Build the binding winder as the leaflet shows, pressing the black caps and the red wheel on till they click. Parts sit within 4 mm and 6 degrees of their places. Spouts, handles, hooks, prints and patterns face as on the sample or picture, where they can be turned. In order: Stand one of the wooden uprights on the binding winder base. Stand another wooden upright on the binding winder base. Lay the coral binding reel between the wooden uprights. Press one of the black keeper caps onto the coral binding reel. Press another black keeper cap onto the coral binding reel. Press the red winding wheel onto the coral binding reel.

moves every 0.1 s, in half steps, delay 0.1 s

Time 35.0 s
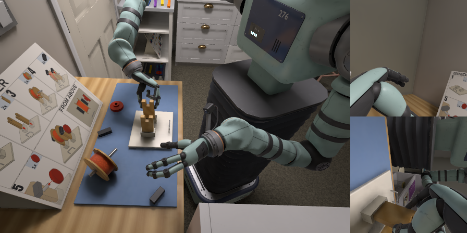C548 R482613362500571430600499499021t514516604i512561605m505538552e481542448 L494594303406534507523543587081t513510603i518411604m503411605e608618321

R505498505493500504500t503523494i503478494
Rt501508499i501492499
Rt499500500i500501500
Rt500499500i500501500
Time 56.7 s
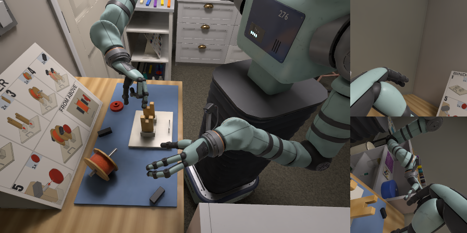C548 R474591344496581441581468451031t513509605i513569606m505537562e482532438 L494594303406534507523543587081t513510603i518411604m503411605e609619321

R468474490457540494500t500494499i500505499m500500501
R469476486459542489500
R470480482464544483500
R469486478469546480500
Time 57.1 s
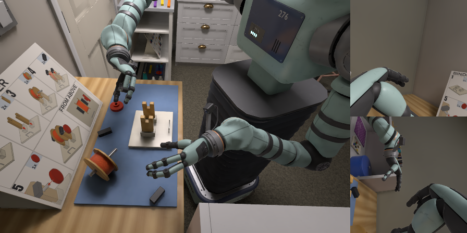C548 R466586340479561423561447441034t513508604i513571605m505537562e482547452 L494594303406534507523543587081t513510603i518411604m503411605e608619321

R471492471478546475500t500499500
R471496465485546471500
R476502459497546468500
R479510456508546464500
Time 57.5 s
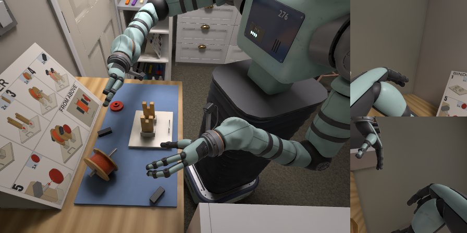C548 R458584334464557426526430433037t513505604i513572605m505537562e485566452 L494594303406535507523543587081t513510603i518411604m503411605e608619321

R485516454520542467500
R489520453529540469500
R491524453535538471500
R494526452541536476500
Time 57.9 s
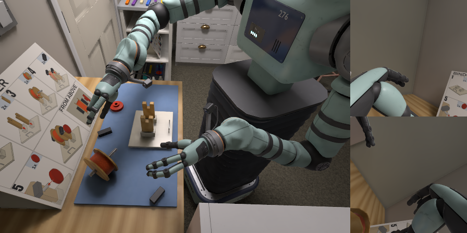C548 R454591324461580454482445419036t513506604i513572605m505537562e486567435 L494594303406534507523543587081t513510603i518411604m503411605e608619321

R497528453546534480500
R499530454549530484500
R500532456550528486500
R501532460547526489500
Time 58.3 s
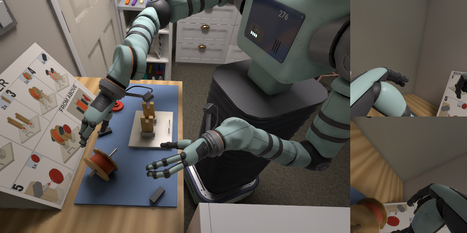C548 R452598316465593490459475412036t513506604i513572605m505537562e488559418 L494594303406534507523543588081t513510603i518411604m503411605e608619321

R502532470538518493500
R503530482526512497500
R502520493512508499500
R500510500
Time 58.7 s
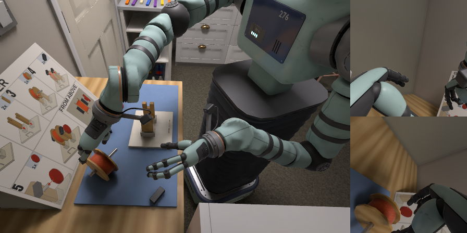C548 R452605311471594518448500415036t513506604i513572605m505537562e502554394 L494594303406534507523543588081t513510603i518411604m503411605e608619321

R501502502e507494490
R501498504
hold
hold
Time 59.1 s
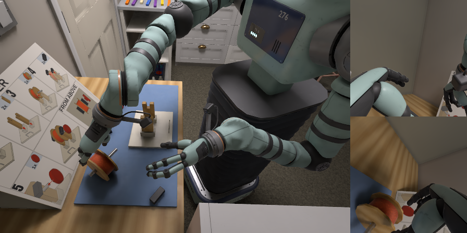C548 R452607311471594518447500415036t513506604i513572605m505537562e504553391 L494594303406534507523543588081t513510603i518411604m503411605e608619321

R503500503
R501504504
R497512505
R497516505
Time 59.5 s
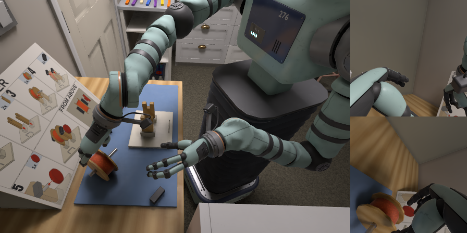C548 R452608311471594518447500415036t513506604i513572605m505537562e505554391 L494594303406534507523543588081t513510603i518411604m503411605e608619321

R499516504501500502500
R500516506t500504500i500496500
R502512506500500500500t500506500i500494500
R501506504t500506500
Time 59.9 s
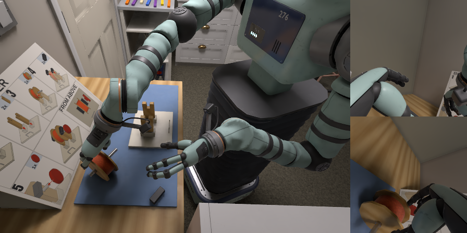C548 R451612312470594518447500415034t513507604i513571605m505537562e507556389 L494594303406534507523543588081t513510603i518411604m503411605e608619321

R501500504t500505500i500495500
Rt500504500i500495500
Rt500504500
Rt500504500i500496500
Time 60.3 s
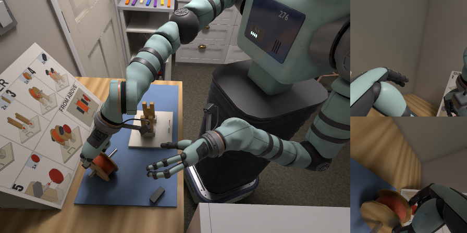C548 R451613312471594518447500415025t513513604i513564605m505537562e508556388 L494594303406534507523543588081t513510603i518411604m503411605e608619321

Rt499500500i500496500
Rt500504500i500496500
Rt501516497i501485497m500500498
Rt502527493i503476492m500500497
Rt502529491i503473490
Rt503530491i504471490m500500497
Ri504472490m500500497
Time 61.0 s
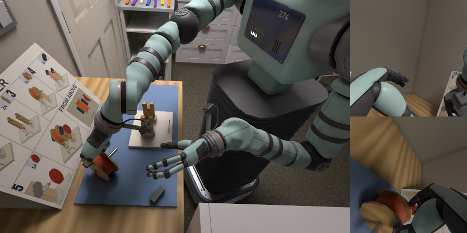C548 R451613312471594518447500415021t513516604i512561605m505537560e508556388 L494594303406534507523543588081t513510603i518411604m503411605e608619321

Rt503530490
Rm500500497
R504494505
hold
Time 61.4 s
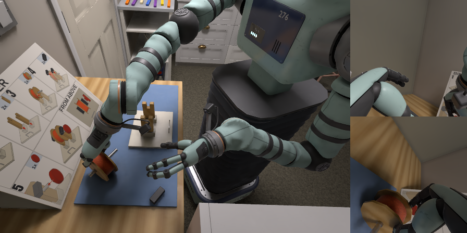C548 R451613312471594518447500415020t513516604i512561605m505537557e508556388 L494594303406534507523543588081t513510603i518411604m503411605e608619321

Rt502530490m500500498
hold
hold
R504486505m500501499
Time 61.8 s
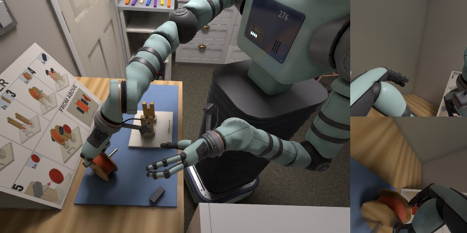C548 R451613312471594518447500415020t513516604i512561605m505537554e508556389 L494594303406534507523543588081t513510603i518411604m503411605e608619321

R504474507502498501500e482482511
R511454516508494506500
R519432530513488511500
R532418547521480517500
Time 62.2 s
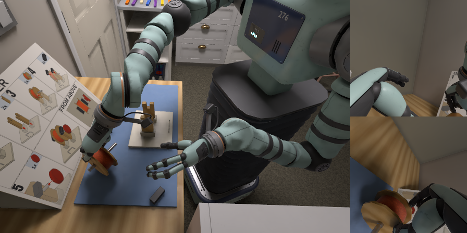C548 R452606314467592521450502414021t513516604i512561605m505538553e503553393 L494594303406534507523543588081t513510603i518411604m503411605e608619321

R543412563529474523500
R551412571532468524500
R557418575531466522500e465432566
R563428582524464520500
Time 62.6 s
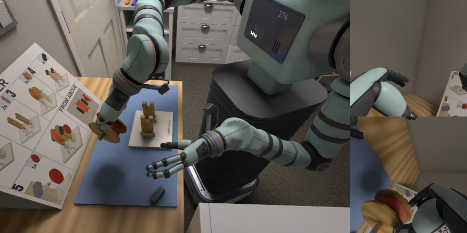C548 R461588327446579529468513406021t513516604i512561605m505538553e490541408 L494594303406534507523543587081t513510603i518411604m503411605e608619321

R570442584515464516500
R576464584501466512500
R577488580487468506500
R566512564480474502500
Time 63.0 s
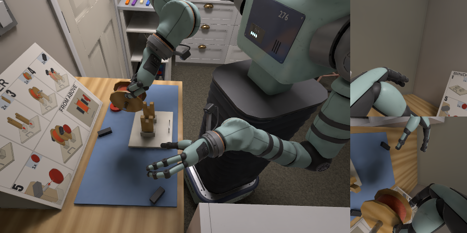C548 R476578345430570517492516402021t513516604i512561605m505538553e484530426 L494594303406534507523543587081t513510603i518411604m503411605e608619321

R551528546479482498500t501529490
R530526525484490496500
R515518510
R507508502498500499500
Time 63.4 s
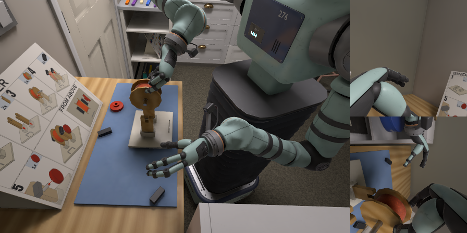C548 R485584353430572499504502400021t513516604i512561605m505538553e481537441 L494594303406534507523543587081t513510603i518411604m503411605e608619321

hold
R502498501
hold
R502496501
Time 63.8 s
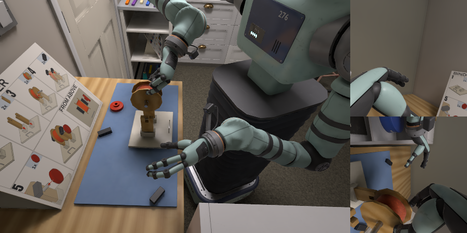C548 R485585353431572498504502400021t512516604i512561605m505538553e481539442 L494594303406534507523543587081t513510603i518411604m503411605e608619321

hold
R502496499
R501498498
hold
hold
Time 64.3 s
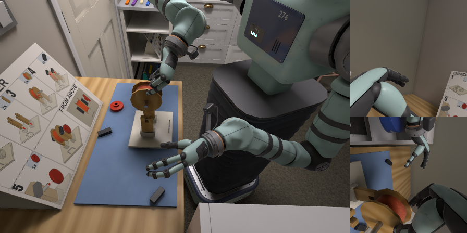C548 R485585352431572498504502400021t512516604i512561605m505538553e481539441 L494594303406534507523543587081t513510603i518411604m503411605e608619321

hold
R501498502
R501504502498500501500
R501516502
R501526502496500501500
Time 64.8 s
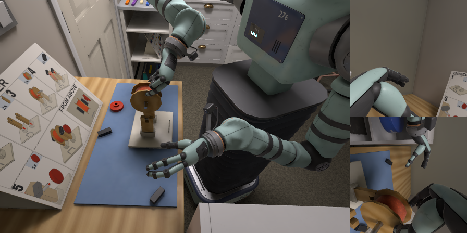C548 R485586352431572498504501400021t512516604i512561605m505538553e481540441 L494594303406534507523543587081t513510603i518411604m503411605e608619321

R501534504
R501536504
R502534501
R502530501
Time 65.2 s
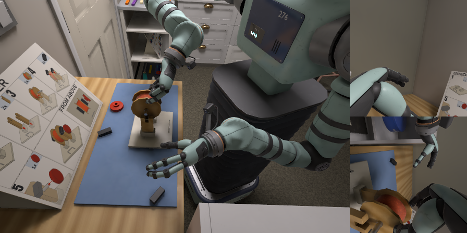C548 R484595353431572497504499400021t512516604i512561605m505538553e481548442 L494594303406534507523543587081t513510603i518411604m503411605e608619321

R502522501e503512495
R502516501
R502514501
R502514501
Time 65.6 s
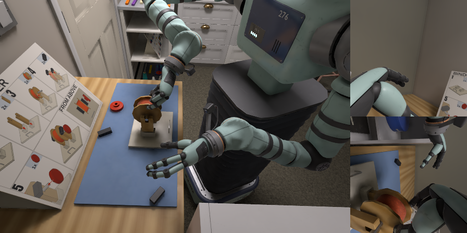C548 R484600353431572497504499400021t512516604i512561605m505538553e482550442 L494594303406534507523543587081t513510603i518411604m503411605e608619321

R502508501
R502504501
hold
hold
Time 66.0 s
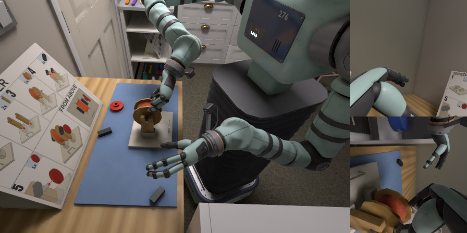C548 R485602353431572497504499400021t512516604i512561605m505538553e482552442 L494594303406534507523543587081t513510603i518411604m503411605e608619321

hold
Rt500515497i502485497
Rt500499500i500499500
Ri500501500
Rt500499500i500501500
Rt500499500i500502500
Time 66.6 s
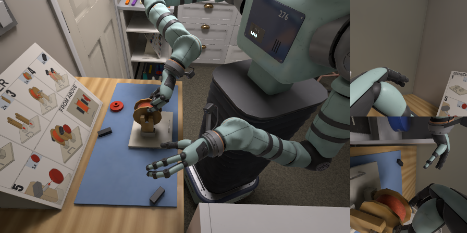C548 R485602353431572497504499400024t512514604i512562605m505538553e482552442 L494594303406534507523543587081t513510603i518411604m503411605e608619321

Rt500498500i500502500
Rt500492500i500508500m500499503
Rt500494500i500506500m500499506
Rt500496500m500499506
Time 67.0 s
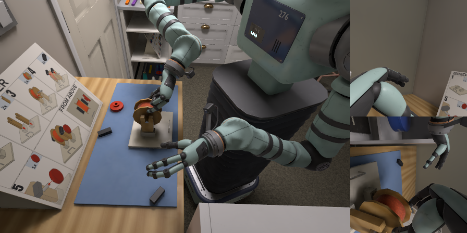C548 R485602353430572497504499400030t512510604i512568606m505537555e482552442 L494594303406534507523543587081t513510603i518411604m503411605e608619321

Rt501500500m500500505
R504494501t500497500i500504500m500500504
R509488502
R511476501499502498500
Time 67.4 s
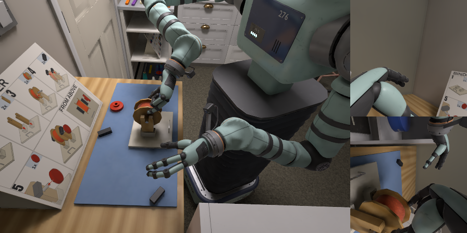C548 R485601353430572497504499400036t512506604i512573605m505536562e482552441 L494594303406534507523543587081t513510603i518411604m503411605e608619321

R513462501496506495500t500499500
R502452499492510486500t500498500i500502500
R481446499486518473500
R462450498479524464500
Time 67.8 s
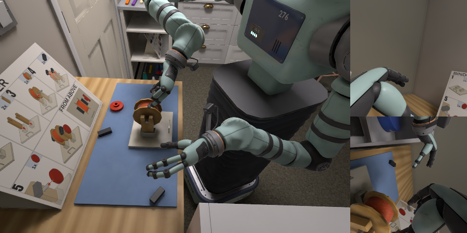C548 R486593352437577498498495400039t512504604i512574605m505536562e481548442 L494594303406534507523543588081t513510603i518411604m503411605e608619321

R449458496476528459500
R441470496475530455500
R439484497474532453500
R441498498472532454500e502512522
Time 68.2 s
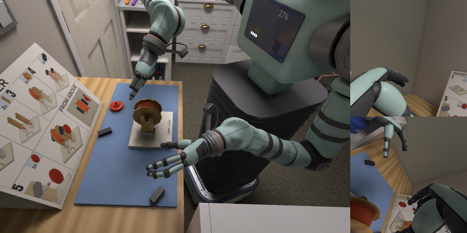C548 R475587351464593494472483406040t512503604i512575605m505536562e481545448 L494594303406534507523543587081t513510603i518411604m503411605e608619321

R441512498473532456500
R439528499473530456500
R441542498473530456500
R442558500475532455500
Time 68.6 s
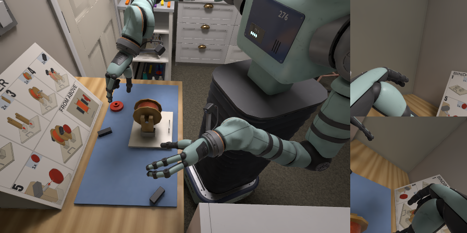C548 R460593350500597477440481422040t512503604i512575605m505536562e482553452 L494594303406534507523543587081t513510603i518411604m503411605e608619321

R442570500475532455500
R445584497473530456500
R448594498476530459500
R454592501480526466500
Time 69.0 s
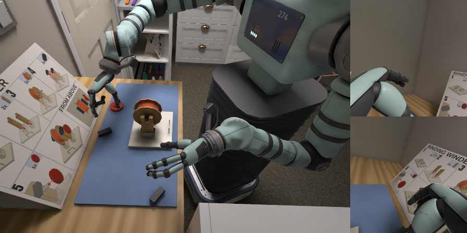C548 R450608349522588458421491439040t512503604i512575605m505536562e484562451 L494594303406535507523543587081t513510603i518411604m503411605e608619321

R468580499485518475500
R483558499489512484500
R494534500
R502516499
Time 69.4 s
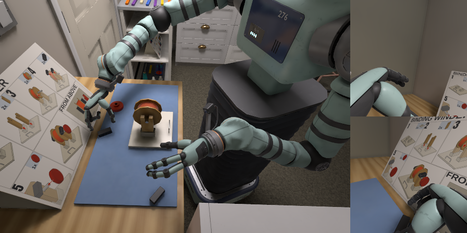C548 R443624348531579446413500450040t512503604i512575605m505536562e488574444 L494594303406535507523543587081t513510603i518411604m503411605e608619321

R504502499500500500500
R502498501
hold
hold
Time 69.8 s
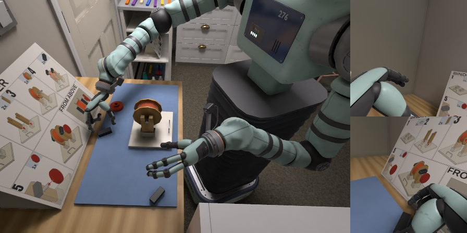C548 R443625348531579446413500450040t512503604i512575605m505536562e489575444 L494594303406534507523543587081t513510603i518411604m503411605e608619321

R502500499
R502504499
R502510499
R504514499
R502516501
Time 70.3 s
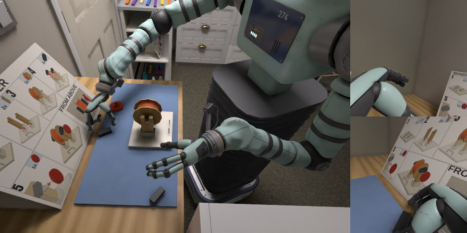C548 R443627348531579446413500450040t512503604i512575605m505536562e489576443 L494594303406534507523543587081t513510603i518411604m503411605e608619321

R502516501t500503500i500498500
R502510501t500505500i500496500
R502506501
Rt500504500i500496500
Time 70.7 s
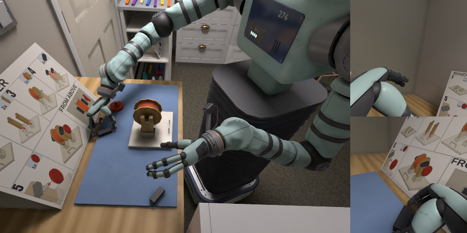C548 R443631348531579446413500450036t512506604i512573605m505536562e490578442 L494594303406534507523543587081t513510603i518411604m503411605e608619321

Rt500503500i500496500
Rt500503500i500496500
Rt500504500i500496500
Rt500504500i500495500
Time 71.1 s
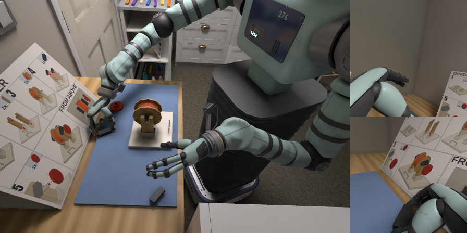C548 R443631348531579446413500450030t512510604i512568605m505536562e490578442 L494594303406534507523543587081t513510603i518411604m503411605e608619321

Rt500504500i500495500
Rt501502500i501497500
Rt501509499i501491499m500500498
Rt501515498i502485498m500500497
Rt501517497i502484497
R502494499t501518497i502482496m500500497
R502486501t501518497m500500497
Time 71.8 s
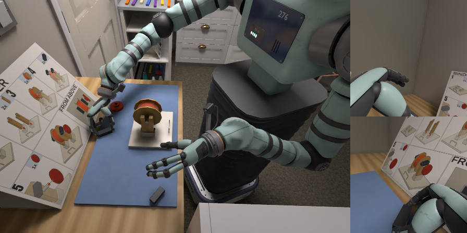C548 R443631348531579447413500450026t513512604i513565606m505537559e490578442 L494594303406534507523543587081t513510603i518411604m503411605e608619321

R507476504501500502500
R518456512495496505500m500500497
R533434520489494512500
R551422533485492515500
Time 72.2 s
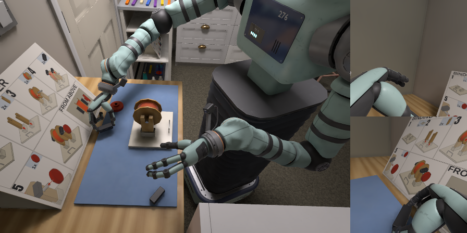C548 R445624349529578445414496449026t512512604i513564605m505537556e489576446 L494594303406534507523543588081t513510603i518411604m503411605e608619321

R569418545484492515500m500500498
R583420549482502511500
R589430547487512504500
R586444546495526495500m500501499
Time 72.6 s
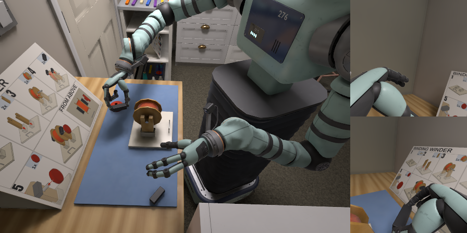C548 R460607359521574436415482450026t512512604i513564605m505537554e493576466 L494594303406534507523543587081t513510603i518411604m503411605e608619321

R581460543502540487500 L502498499
R571476536509550481500
R558490527513552480500
R545500512513546482500
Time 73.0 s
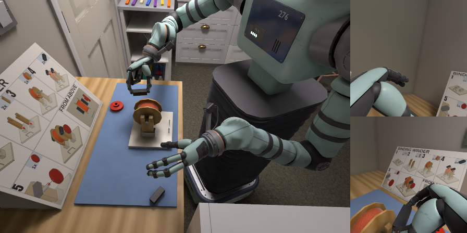C548 R476600368508575434403492478026t512512604i513564605m505538553e503587474 L494594303406534507523543587081t513510603i518411604m503411605e608619321

R531506499512536484500
R518510491510522491500
R511510487505510496500
R506504492501504498500
